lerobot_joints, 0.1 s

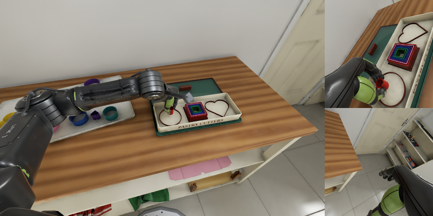R joints 79 104 -47 122 -98 90 -134, 329 -484 270, 1 0 -100, 87 -49 1, 96, tips 15 -12 123, 21 106 124, 4 106 125, -13 107 122, -28 104 102. L joints 69 32 -74 110 43 -79 60, 497 50 65, 0 -3 -100, -97 26 -1, 16, tips 15 -31 124, 23 -63 125, 6 -62 125, -10 -42 56, -22 -42 51. Torso joints 350. Base. Head 10 48. Camera 98 12 517, 66 12 -75, 17 -98 0
{"right_j1.pos": 79.4, "right_j2.pos": 104.0, "right_j3.pos": -47.3, "right_j4.pos": 121.6, "right_j5.pos": -98.1, "right_j6.pos": 90.3, "right_j7.pos": -134.3, "right_grip.pos": 100, "right_thumb_x.pos": 14.9, "right_thumb_y.pos": -12.0, "right_thumb_z.pos": 123.1, "right_index_x.pos": 21.1, "right_index_y.pos": 105.7, "right_index_z.pos": 124.2, "right_middle_x.pos": 4.0, "right_middle_y.pos": 106.3, "right_middle_z.pos": 125.3, "right_ring_x.pos": -12.5, "right_ring_y.pos": 106.7, "right_ring_z.pos": 121.6, "right_little_x.pos": -28.2, "right_little_y.pos": 104.4, "right_little_z.pos": 102.2, "left_j1.pos": 69.2, "left_j2.pos": 32.1, "left_j3.pos": -74.3, "left_j4.pos": 110.2, "left_j5.pos": 43.3, "left_j6.pos": -79.2, "left_j7.pos": 60.3, "left_grip.pos": 17, "left_thumb_x.pos": 14.8, "left_thumb_y.pos": -30.7, "left_thumb_z.pos": 123.9, "left_index_x.pos": 23.5, "left_index_y.pos": -62.8, "left_index_z.pos": 125.2, "left_middle_x.pos": 6.1, "left_middle_y.pos": -61.6, "left_middle_z.pos": 124.6, "left_ring_x.pos": -9.8, "left_ring_y.pos": -41.9, "left_ring_z.pos": 56.0, "left_little_x.pos": -21.9, "left_little_y.pos": -42.1, "left_little_z.pos": 50.7, "t1.pos": 350.0, "forward.pos": 0.0, "left.pos": 0.0, "turn_left.pos": 0.0, "pan.pos": 9.9, "tilt.pos": 48.3}

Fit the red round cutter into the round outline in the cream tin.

{"right_j1.pos": 79.4, "right_j2.pos": 104.0, "right_j3.pos": -47.3, "right_j4.pos": 121.6, "right_j5.pos": -98.1, "right_j6.pos": 90.3, "right_j7.pos": -134.3, "right_grip.pos": 100, "right_thumb_x.pos": 14.9, "right_thumb_y.pos": -12.0, "right_thumb_z.pos": 123.1, "right_index_x.pos": 21.1, "right_index_y.pos": 105.6, "right_index_z.pos": 124.2, "right_middle_x.pos": 3.9, "right_middle_y.pos": 106.3, "right_middle_z.pos": 125.3, "right_ring_x.pos": -12.6, "right_ring_y.pos": 106.7, "right_ring_z.pos": 121.6, "right_little_x.pos": -28.2, "right_little_y.pos": 104.3, "right_little_z.pos": 102.2, "left_j1.pos": 68.7, "left_j2.pos": 32.1, "left_j3.pos": -74.6, "left_j4.pos": 110.2, "left_j5.pos": 42.7, "left_j6.pos": -78.7, "left_j7.pos": 60.4, "left_grip.pos": 2, "left_thumb_x.pos": 15.9, "left_thumb_y.pos": -42.5, "left_thumb_z.pos": 120.3, "left_index_x.pos": 23.1, "left_index_y.pos": -55.9, "left_index_z.pos": 123.0, "left_middle_x.pos": 5.8, "left_middle_y.pos": -57.0, "left_middle_z.pos": 122.7, "left_ring_x.pos": -9.9, "left_ring_y.pos": -41.7, "left_ring_z.pos": 56.4, "left_little_x.pos": -21.4, "left_little_y.pos": -41.7, "left_little_z.pos": 50.9, "t1.pos": 350.0, "forward.pos": 0.0, "left.pos": 0.0, "turn_left.pos": 0.0, "pan.pos": 9.9, "tilt.pos": 48.3}
